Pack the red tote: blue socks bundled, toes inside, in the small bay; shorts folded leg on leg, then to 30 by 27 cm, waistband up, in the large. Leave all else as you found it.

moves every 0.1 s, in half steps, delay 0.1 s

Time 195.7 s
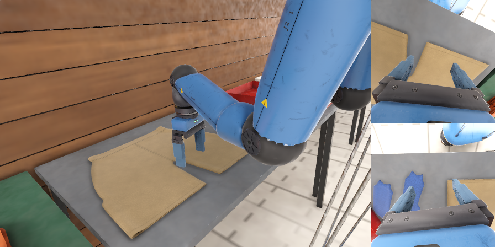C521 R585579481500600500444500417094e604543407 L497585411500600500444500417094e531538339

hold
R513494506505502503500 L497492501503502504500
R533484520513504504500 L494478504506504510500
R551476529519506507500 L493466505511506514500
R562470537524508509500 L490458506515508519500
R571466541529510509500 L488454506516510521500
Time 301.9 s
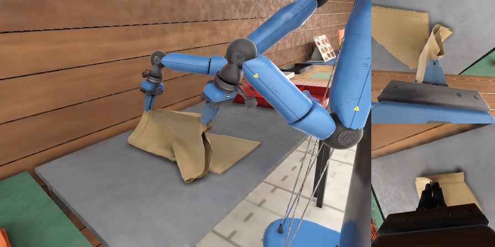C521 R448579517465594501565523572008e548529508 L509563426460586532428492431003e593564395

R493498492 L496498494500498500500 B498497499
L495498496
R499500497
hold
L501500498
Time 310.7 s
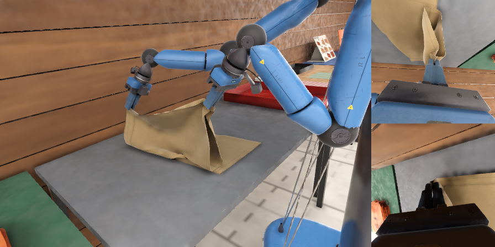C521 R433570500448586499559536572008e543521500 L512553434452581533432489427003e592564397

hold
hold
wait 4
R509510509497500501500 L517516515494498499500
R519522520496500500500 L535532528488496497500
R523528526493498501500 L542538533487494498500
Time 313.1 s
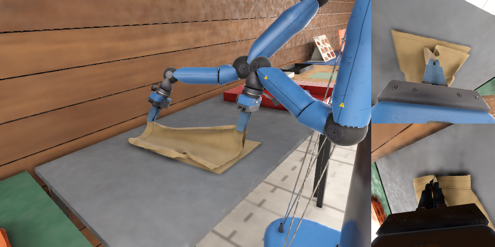C521 R451594520450585484557546568008e558539513 L544589462474596498440482422003e598564400

R515518516497500496500 L525528523500498487500
R515520514497498496500 L525528523500498487500
R515518514497498496500 L525528523501498485500
R515518514497498496500 L521526521500500487500
R509510509 L514516513500500491500
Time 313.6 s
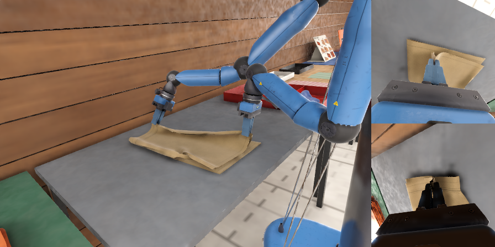C521 R455600524453586481558546567008e559539516 L551597468486599497439489421003e596564403

hold
L501500498
hold
hold
hold
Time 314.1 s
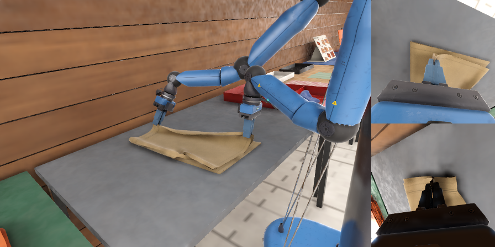C521 R455600524453586480557546567008e559539516 L551598468488599497439490421003e596564404

hold
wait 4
R507504508498500499500 L508508506501498498500
R515510516 L514516511500498496500
R519512520498500499500 L518520513501498494500
R517510519498500499500 L518518513501498494500
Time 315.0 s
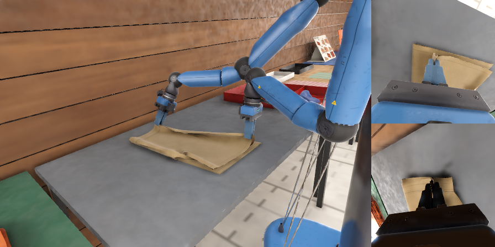C521 R458602527454586480558547567008e561541517 L554601470491600497440492420003e596564404

R515508516499500497500 L515518510501498494500
R514510513499500497500 L513516511
R514512513 L511516510502500496500
R512510512498500499500 L510514507500500496500
R507504508 L506508505
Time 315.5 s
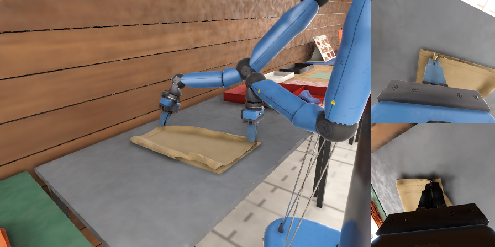C521 R461605531455587478558547566008e563542519 L557606473495600497440495420003e596564405

hold
R500500500
hold
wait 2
R500500500500500500513 L501500498500500500515
hold
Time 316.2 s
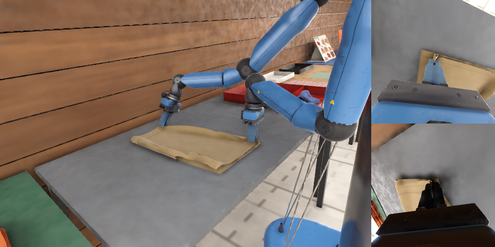C521 R462605531456587478559547566008e563542519 L557606473495600497440495420003e596564405

hold
hold
hold
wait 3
R502498501 L501498503
R508498506501500498500 L507498508503500499500
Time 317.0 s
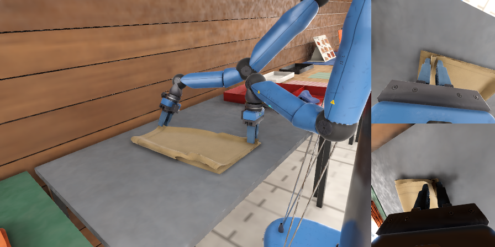C521 R462605531456587478558547566021e563542519 L557606473495600497440495420018e596564405

R514498513 L512500512
R515498516503500499500 L515500514504500497500
R515498516503500499500 L515500516504500497500
R515498514502500496500 L515500516504500497500
R517498515502500496500 L515496514504502495500
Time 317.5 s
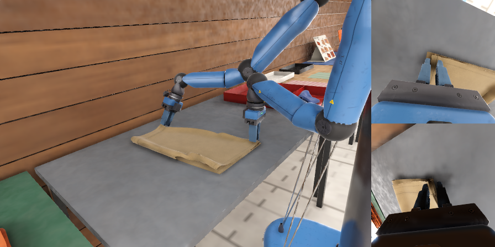C521 R465605535457588480559545567021e565543520 L561606477497600500440498420018e596564406

R515484514506500496500 L508484511507500499500
R514470511512502494500 L503470508510500503500
R514462509514502494500 L502464505512500503500
R517464506512502493500 L498464504513500504500
R523462502509506495500 L487462498510502507500
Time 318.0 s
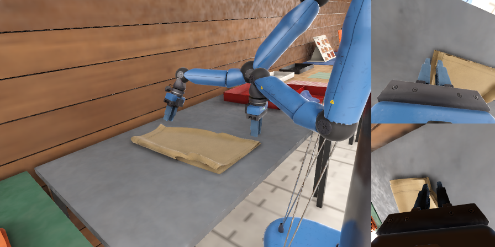C521 R470598538461591488562536570021e568546519 L562600479496600509440505420018e597564404

R531460500506512496500 L478462491505502509500
R534460499504514495500 L475462488504502511500
R534458499503512495500 L475462488504502511500
R537458498503512493500 L475462488503502512500
R532462498503512495500 L475466488503502512500
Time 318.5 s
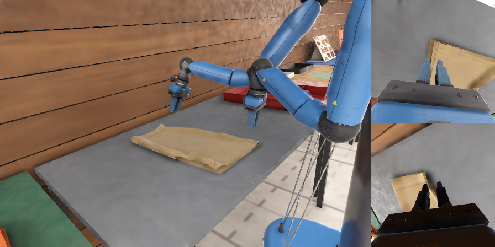C521 R478587538464593496571530564021e574550516 L556589477488598514438504422018e597564403

R519478498502508496500 L484480492
R507492499 L495492497
L500498500
hold
hold
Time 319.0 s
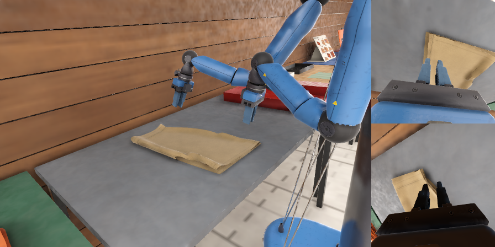C521 R482583538466594499574527561021e575551515 L554586475484597515437502422018e597564403

hold
B500501499
B502505493
B506512481
B511520467
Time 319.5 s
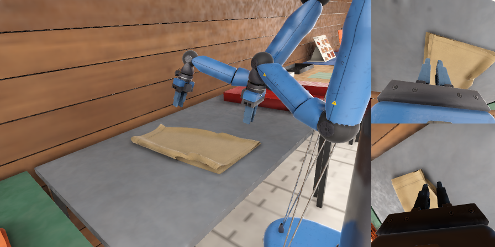C521 R483583540466594500576527559021e575551514 L553586476484597516435502424018e594564402

B515528455
R495500496 B518535445
B521540437
B523543430
B525544426
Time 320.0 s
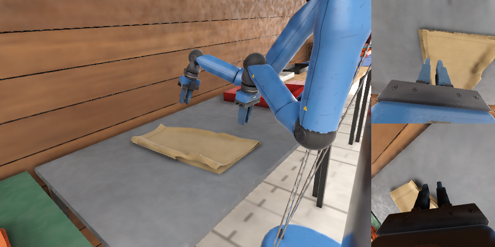C521 R493583552467594508587527542021e577551508 L547586475488597519420502440018e571564394

B525545426
B524543429
B522541434
B520536441
B516531450
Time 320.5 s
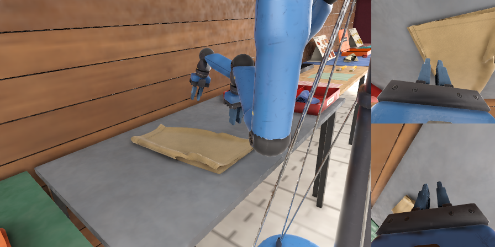C521 R507583565470594516595527518021e578551501 L540586476493597521407502462018e543564392

B512523462
B508515475
B504507488
hold
hold
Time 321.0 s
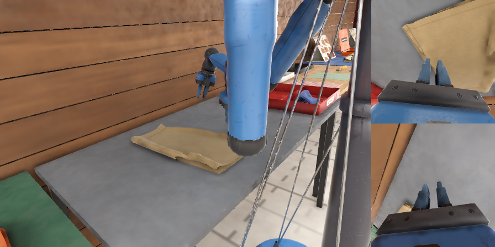C521 R513583569472594518596527510021e577551498 L538586477495597522405502470018e534564393

hold
hold
hold
hold
hold
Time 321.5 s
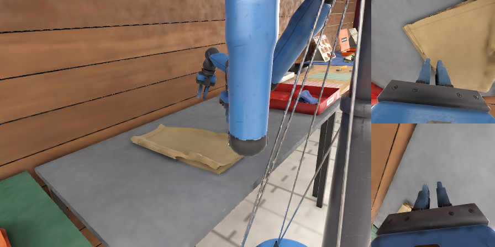C521 R513583569472594518596527510021e577551498 L538586477495597522405502470018e534564393

hold
R512500479498506499530 L498500490499506502534
R521504457496510500500 L493502481498514504500
R526506441496514500500 L490504475497518505500
R529504434496516500500 L488504470497520505500
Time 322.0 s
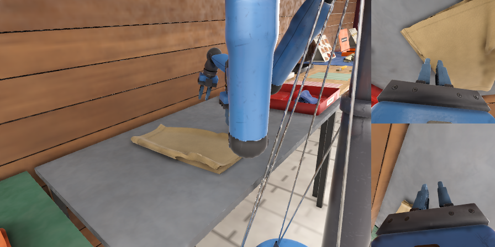C521 R517584561473595518596527503040e581555492 L537586474495598521402499479020e533564390

R535506428496518500500 L487504467497522505500
R537508423494518499500 L487504467497524505500
R540508417491520500500 L486506464495526506500
R542508412491522500500 L485506462495528506500
R544510408492522498500 L486506460497530507500
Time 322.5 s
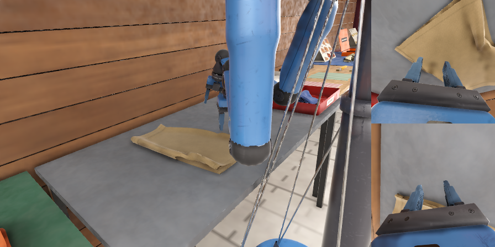C521 R527586539476595517595527483051e592562476 L533588464494598519400494503052e533564381

R546510404492522498500 L485506457496530509500
R547510403491524500500 L483504456496530509500
R547510403491524500500 L484506459496530509500
R546510404491524500500 L484506459497530507500
R545510406491524500500 L484506459495530506500
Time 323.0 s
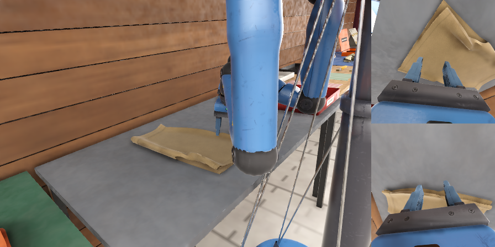C521 R539588512479597515588525460051e610564459 L528589453492598518406487532052e533563369

R544510408491522500500 L483506461494528508500
R543510410492520498500 L485506462496528509500
R540508413492520498500 L486506464497528507500
R537508418491520500500 L485504466497526505500
R536508426493518501500 L486504469497522505500
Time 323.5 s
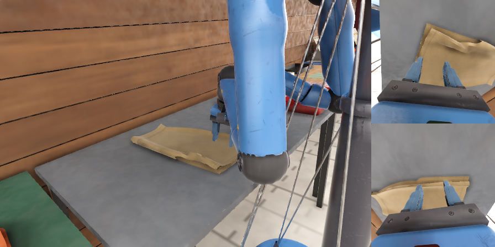C521 R551590488482598513578522442051e630561451 L524591443490598517419483556052e534561358

R532508433494516499500 L490504471497520507500
R527506440494514499500 L490504475497518505500
R522506450496512500500 L490504480496514503500
R511504472 L495502487496508503500
R503502490497502501500 L499500497499504502500
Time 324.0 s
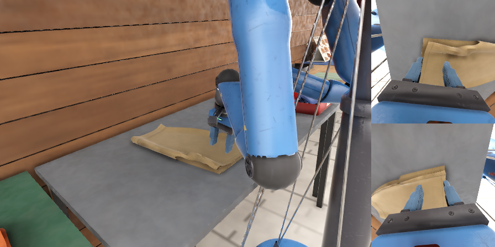C521 R557592474484598512571520432051e642557456 L522592436489598515429481568052e536559352

R501500498
hold
hold
R501522494496500494500 L505520498495498497500
R502544487494500488500 L510542498489498495500
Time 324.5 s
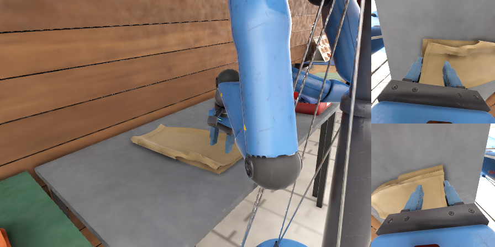C521 R558594473485598510571517431051e642557455 L522594436489598514429483568052e536559352

R501550485495500487500 L512552499488500492500
R501546485494500488500 L509548500488500492500
R501536489495500493500 L505536498
R502524496 L503524499
R502520501 L503520499
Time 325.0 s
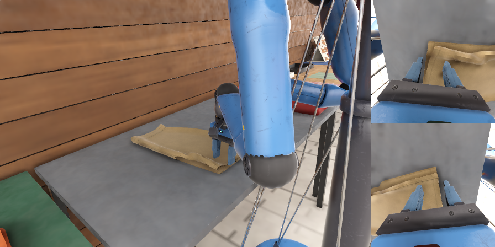C521 R558605470494600505572508431051e640558457 L524605436493600506428491569052e536560354

R500522500 L501522498
R500520500 L500520500
R500518500 L500518500
R500510500 L500510500
R500502500500500500489 L500502500500500500489
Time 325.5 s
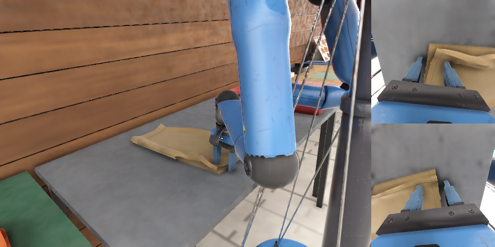C521 R558610470494600505572508431051e641558456 L524610436493600506428491569052e536559353

R498500504 L496500503
R496500505500500500478 L495500506500500500478
R493500505 L493500505
R493500505501500498476 L493500505500500500474
R493500505 L495500506
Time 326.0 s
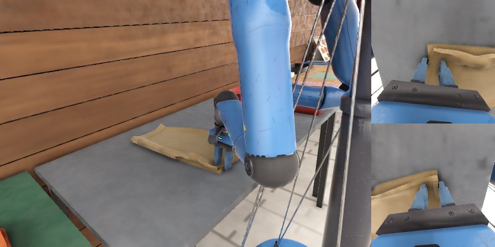C521 R557610471494600506572508431020e639559456 L523610437494600506428491569019e536560355

R495500506500500500490 L495500506500500500490
R495500506 L493500505
R495502506500500500497 L493502505
R496504505 L496502505
L496502503500500500497
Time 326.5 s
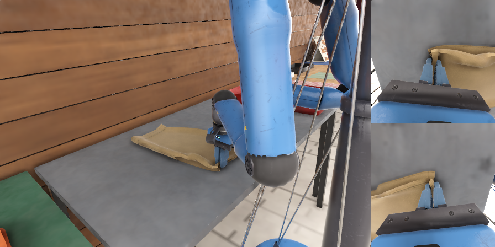C521 R555609472494600506572508431010e637559456 L522610438494600506428491569011e537560356

hold
R499504502500500500495 L499502502500500500495
R499504502500500500495
hold
hold
hold
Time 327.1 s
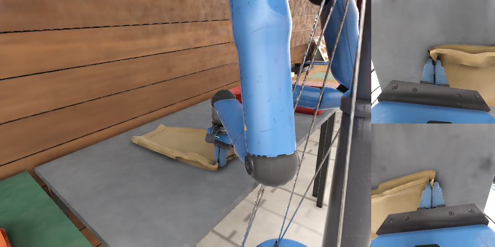C521 R555609472493600506572509431006e637559456 L521609439494600507428491569007e537560357

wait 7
R495492506502500501500 L494490504500500500500
R490478511501500503500 L489474508504500502500
R489470510500500504500 L489466510
R486462511502500505500 L486462511505500503500
R474456521505500507500 L476458517506500505500
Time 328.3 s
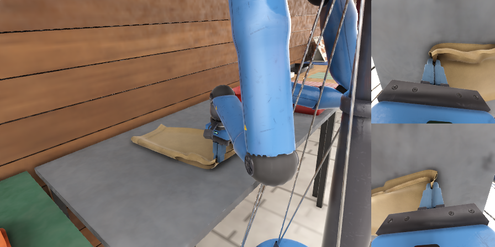C521 R553604474491599506572511431004e635560455 L519604440493599509428489569006e537561358

R464452529507500508490 L466452528508500506500
R459450534509498509500 L460450532510498507500
R458450537508498511500 L459452534509498509500
R458450536508498511500 L459452534509498509500
R459450534508500511500 L462452533509498509500
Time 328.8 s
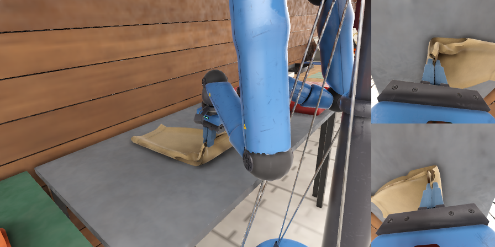C521 R543590483482598513571522433004e624563456 L510591448486598517429478567006e537563368

R459450534509500509500 L461450530509500509500
R457450535509498509500 L459450534511500510500
R450448540510498511500 L452450539511498510500
R444446546510498511500 L446448543511496510500
R440444551510498511500 L445448545513496511500
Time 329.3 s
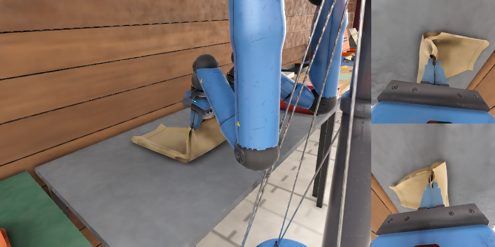C521 R531576493473594521569534436003e608564461 L498577458478594526430466563006e533564381

R440444551510498511500 L444448546513496511490
R441444549512498512500 L445448545513498511500
R442448547510496511500 L445450545512498508500
R443474546 L446474543
R445502545 L450502540502498501500
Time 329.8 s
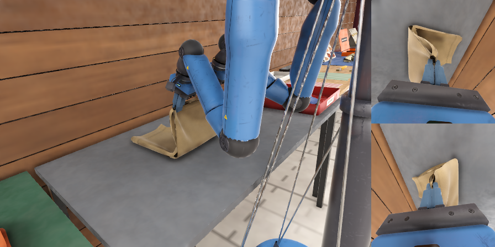C521 R514562507463589528567546441003e589562469 L483563471470589536432454557005e526563397

R448514544500498500500 L451514541500498500500
R448514544498498499500 L451514541499498497500
R448514544498498499500 L451514541499498497500
R448518544498498499500 L450516538499498497500
R449532542498498499500 L452530539497498496500
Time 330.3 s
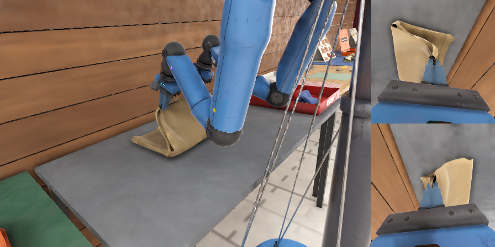C521 R499566520464590526568544442003e578558476 L469567482472590534430456557005e518560407

R450548540497498496500 L453546537495498496500
R452556539498498495500 L455552538496498494500
R452556539498498495500 L455552538495498493500
R452556539497496496500 L453554537495496493500
R452556539497496496500 L456552536496496494500
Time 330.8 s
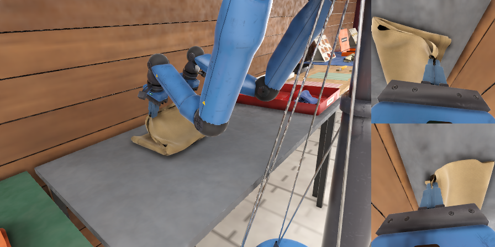C521 R486579531468592522572539442003e569553483 L456580493477593529426464557005e510555416

R457550535500498500500 L462546533498498495500
R463542531 L464538529
R464540529503498504500 L466536528499498497500
R464538529503498504500 L466536528
R464540529503498504500 L466536528498498499500
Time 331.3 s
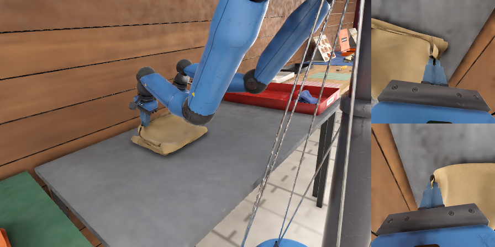C521 R474592541467592521573539444003e561547488 L445592502480594526424468556005e503549424

R464540529502498505500 L466536528
R471532524504500506500 L472528522
R478522518506500505500 L479520516
R480518515506500505500 L481516515502500501500
R482516514505500504500 L482514514
